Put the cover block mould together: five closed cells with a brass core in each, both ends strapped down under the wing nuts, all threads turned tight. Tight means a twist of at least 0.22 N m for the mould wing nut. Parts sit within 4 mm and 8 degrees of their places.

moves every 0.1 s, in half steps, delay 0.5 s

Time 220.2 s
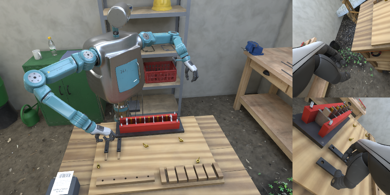C533 R439693442501600503600499509021t516522606i517572608m506544574e362601455 L576658557500600500426500567023t515472624i522434625m505434625e552608646

Rt500470513i503529509m498555545
Rt500476505i505518502m499554529
Rt498487499i504507499m500539509
Rm500518500
hold
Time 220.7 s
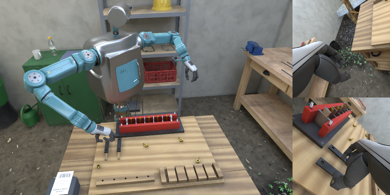C533 R439693442501600503600499509039t518512619i516587622m505546597e362601455 L576658557500600500426500567023t515472624i522434625m505434625e552608646

Ri500501500
hold
Rt500499500
hold
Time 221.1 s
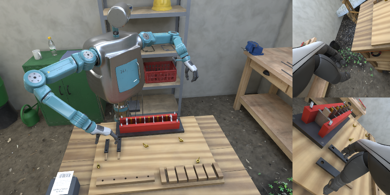C533 R439693442501600503600499509096t517488623i521605624m504600626e362601455 L576658557500600500426500567023t515472624i522434625m505434625e552608646

hold
hold
R520500496t500510502i500496502m500496500
R544502492t500515501i500490501m500490499
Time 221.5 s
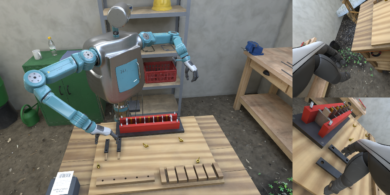C533 R439693442501600503600499509096t516488623i521606624m504606626e362601455 L576658557500600500426500567023t515472624i522434625m505434625e552608646

R566506487496500502500t499516501i500488501m500489500
R575506483t499511500i500488500m500488500
R562508487496502502500t500511500i500489500m500487500
R541508489t500513500i500489500m500488500e533512482
R520506496t500513500i500489500m500488500
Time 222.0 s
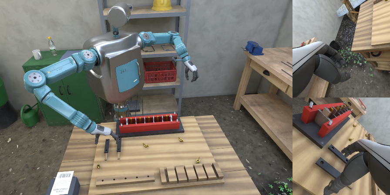C533 R441693441501600503600499509096t516493624i521603625m504604626e364603453 L576658557500600500426500567023t515472624i522434625m505434625e552608646

Ri500488500m500488500
Rt500500499i500499500m500499500
Rt501505499i500496499m500498499
Rt500502500i500497500m500497500
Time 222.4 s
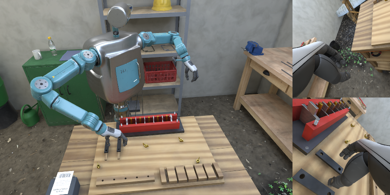C533 R454694438500600501600500509067t515507625i521589626m504590625e372608449 L576658556500600500426500567023t515472624i522434625m505434625e552608646

Rt500502500i500496500m500497500
Rt500506500i500494500m500496500
Rt500502500i500496500m500496500
R498510501t500503500i500495500m500495500
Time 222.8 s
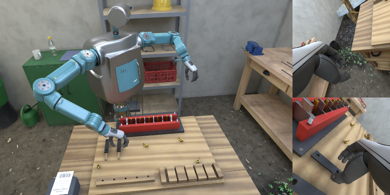C533 R456695438500600500600500508043t515519624i521577626m504577625e374608447 L576658556500600500426500567023t515472624i522434625m505434625e552608646

R497520499499502498500t500503500i500495500m500496500
R497524499i500495500m500495500
R498522501t500503500i500495500m500495500
R500514500t500503500i500495500m500495500
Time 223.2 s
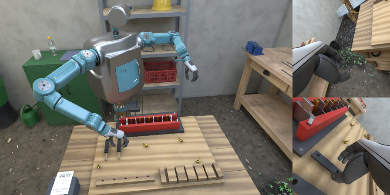C533 R456695438500600500600500508035t515523624i521572625m504574625e374608447 L576658557500600500426500567023t515472624i522434625m505434625e552608646

Rt500503500i500495500m500495500
Rt500503500i500495500m500495500
Rt500499500i500499500m500495500
Rm500495500
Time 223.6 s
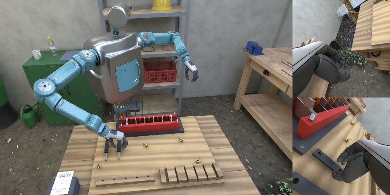C533 R456699438501600500600499507026t515526624i521566625m504568625e375610447 L576658557500600500426500567023t515472624i522434625m505434625e552608646

Rt500506499i500495499m500499500
Rt501516496i500490497m500498498
Rt502523493i499486495m500496497
Rt502523493i499485495m500494497
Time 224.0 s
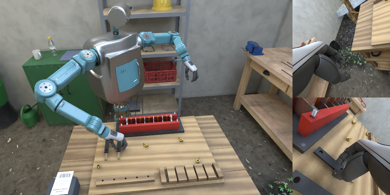C533 R456700438501600500600499508020t516527624i521562626m504562625e375610447 L576658557500600500426500567023t515472624i522434625m505434625e552608646

Rt502522493i499485494m500493497
hold
hold
R500498500
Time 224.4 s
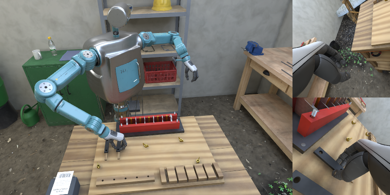C533 R456700438501600500600499507018t516528624i521561626m504561625e375610447 L576658557500600500426500567023t515472624i522434625m505434625e552608646

R500492500
R500486500
R503482501
R510476504
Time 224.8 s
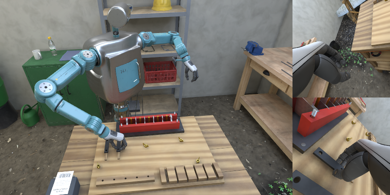C533 R456700438501600500600499507017t515529624i521560625m504561625e375610447 L576658557500600500426500567023t515472624i522434625m505434625e552608646

R521468509
R538460519
R555454529
R571448535
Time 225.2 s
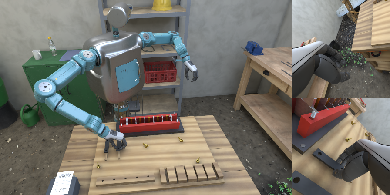C533 R456699438501600500600499507017t515529624i521560625m504561625e375610447 L576658556500600500426500567023t515472624i522434625m505434625e552608646

R582446539
R588450543
R590458544e575510477
R593468546e584508478
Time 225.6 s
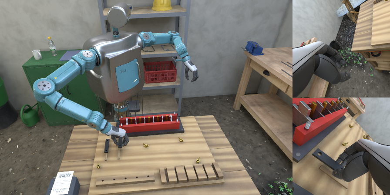C533 R460693440501600500600499507017t515529624i521560625m504561625e375609447 L576658557500600500426500567023t515472624i522434625m505434625e552608646

R596472547500498500500t504523493
R596478547
R596482548
R596488548
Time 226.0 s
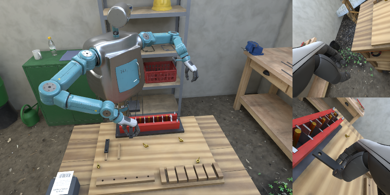C533 R477682448500600500600500508017t515529624i521560625m504561625e385610443 L576658557500600500426500567023t515472624i522434625m505434625e552608646

R596494548
R598496548
R598498548e602506526
R596500547e598504532
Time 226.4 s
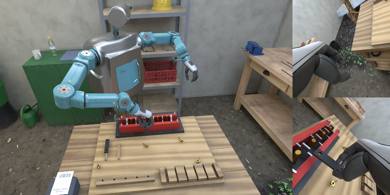C533 R500675458500600500600500508016t516529624i521560625m504561625e409614439 L576658556500600500426500567023t515472624i522434625m505434625e552609646

R590504544499498498500e590506538
R579508538e577508539
R563510532
R542514522
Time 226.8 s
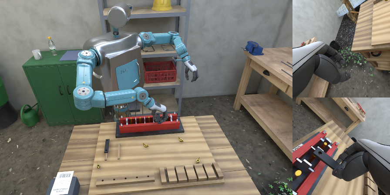C533 R518674467500600500600500508016t516529624i521560625m504561625e426617441 L576658556500600500426500567023t515472624i522434625m505434625e552609646

R523514512
R508510503
Rt502522492i499484494m501494498
hold
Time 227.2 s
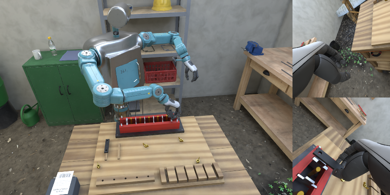C533 R537675476500600500600500509016t516529624i521561625m504561625e446617448 L576658557500600500426500567023t515472624i522434625m505434625e552609646

hold
R497502499503498501500
R497504499504494500500
R501508497
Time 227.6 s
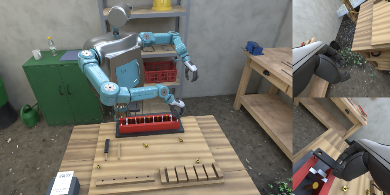C533 R543678480500600500600500509016t516529624i521561625m504561625e451619453 L576658556500600500426500567023t515472624i522434625m505434625e552609646

R504508498
R505508502
R505506502
R502506499
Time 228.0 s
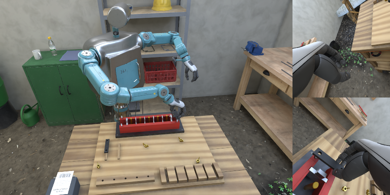C533 R543678479500600500600500510016t516529624i522561626m505561625e451619452 L576658557500600500426500567023t515472624i522434625m505434625e552609646

R497504499
hold
R498502501
R500506500
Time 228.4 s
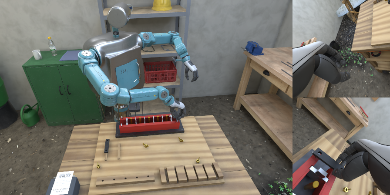C533 R544680479500600502599499512016t516529624i522561626m505561625e452621453 L576658557500600500426500567023t515472624i522434625m505434625e552609646

R500506500
hold
hold
hold
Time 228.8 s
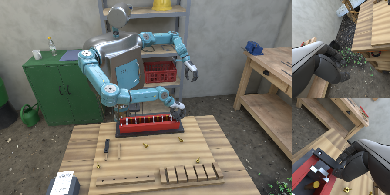C533 R544681479501600501599499512016t516530624i522561626m505561625e451621453 L576658557500600500426500567023t515472624i522434625m505434625e552609646

R500506500503500501500
R499512498505500502500
R499514498506500500500
R500512500504500500500
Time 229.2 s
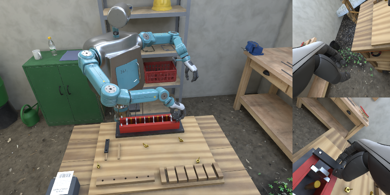C533 R544682479501600501599499512016t516530624i522561626m505561625e451622453 L576658557500600500426500567023t515472624i522434625m505434625e552609646

hold
hold
hold
Rt501511497i499492497m500497499
R500498500t500499500i500499500m500499500
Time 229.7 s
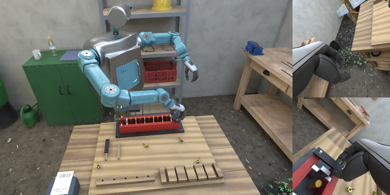C533 R544684479500600504599499512016t516530624i522561626m505561625e451623454 L576658557500600500426500567023t515472624i522434625m505434625e552609646

Ri500501500m500501500
Rt500499500i500502500m500502500
Rt500499500i500502500m500503500
Rt500498500i500503500m500503500
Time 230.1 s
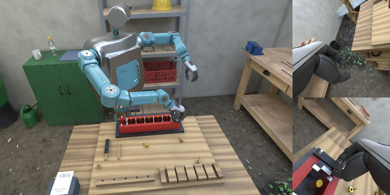C533 R544685479500600505599500512017t516529624i522561626m505561625e451623454 L576658557500600500426500567023t515472624i522434625m505434625e552609646

Rt500493500i500510500m500509500
Rm500509500
Rt499495500
R500496500i499503500
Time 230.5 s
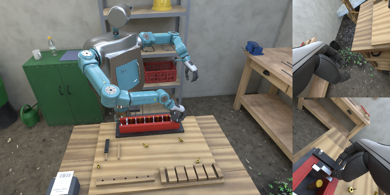C533 R544685479500600505599500512021t516527624i522563626m505563625e451623454 L576658557500600500426500567023t515472624i522434625m505434625e552609646

R497478499
R492460497m499500500
R465458484
R433470470e436478455
